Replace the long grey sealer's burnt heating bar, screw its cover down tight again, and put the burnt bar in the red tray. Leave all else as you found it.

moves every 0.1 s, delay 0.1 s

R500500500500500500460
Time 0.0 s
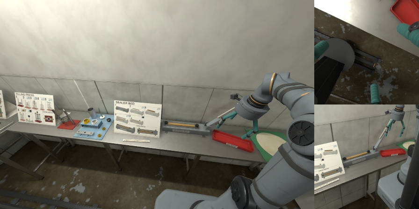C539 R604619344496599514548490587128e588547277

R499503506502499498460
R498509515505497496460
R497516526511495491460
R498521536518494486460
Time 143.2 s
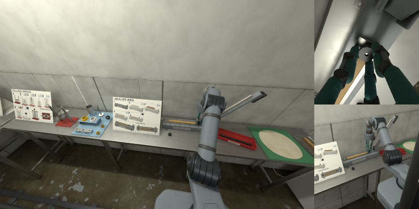C539 R590673402500600500591500458028e571583349

R500500500500496500510
R500500500500489500507
R500500500500470500500
R500500500500451500500
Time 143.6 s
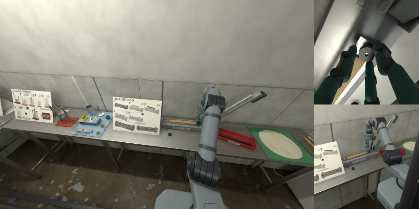C539 R590673402500600500598500479035e572582349

R500500500500442500500
R500500500500440500500
R500500500500440500500
R500500500500440501500
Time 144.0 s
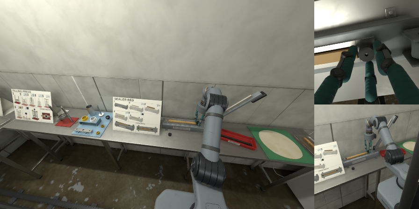C539 R590673402501600500579500562035e574581348

R500500500500441501500
R500500500500441500500
R500500500500440500500
R500500500500440501500
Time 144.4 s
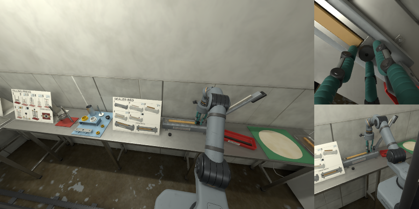C539 R590673402501600500513500599035e575580348

R501500500500440501500
R501500500500440500500
R500500500500441500500
R499500500500441500500
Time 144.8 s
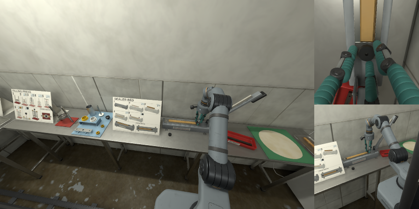C539 R590673402500600500430500572035e577580347

R500500500500440501500
R500500500500440501500
R500500500500440500500
R500500500500441500500
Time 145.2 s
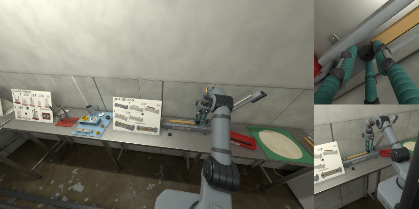C539 R590673402500600500402500480035e579581347

R500500500500441500500
R500501500500440500500
R500500500500440500500
R500500500500440500500
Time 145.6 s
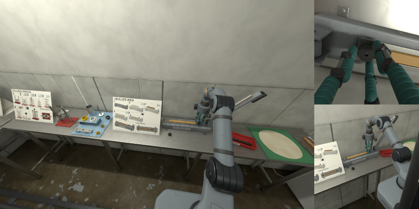C539 R590673402500600500454500411035e580582346

R500500500500441500500
R500500500500440500500
R500500500500440500500
R500500500500444500500
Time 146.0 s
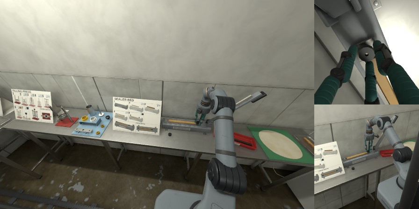C539 R590673402500600500529500404035e581582346

R500500500500465500500
R500500500500488500500
hold
hold
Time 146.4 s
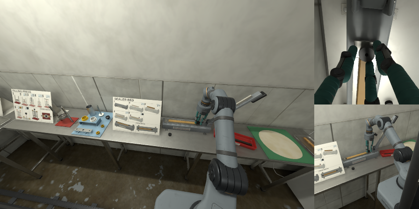C539 R590673402500600500566500425035e581583346

R500500500500504500487
R500500500500511500500
R500500500500530500500
R500500500500549500500
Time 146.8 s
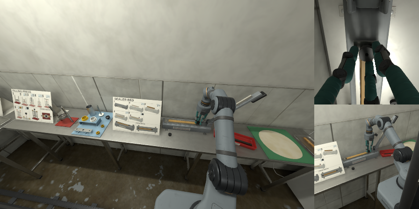C539 R590673402500600500556500417029e581583346

R500500500500558500500
R500500500500560500500e501501500
R500500500500561500493
R500500500500560500504
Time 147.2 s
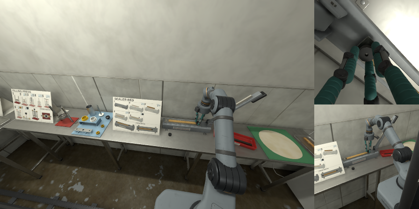C539 R590673402500600500475500403028e581582346

R500500500500560500500
R500500500500560500500
R500500500500560500500
R500500500500560500500
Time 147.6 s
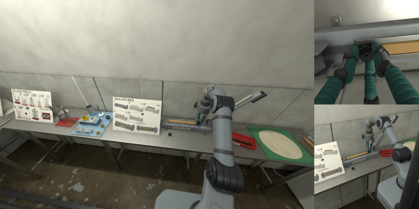C539 R590673402500600500405500470028e579581346

R500500500500560500500
R500500500500559500500
R500500500500559500500
R500500500500560500500
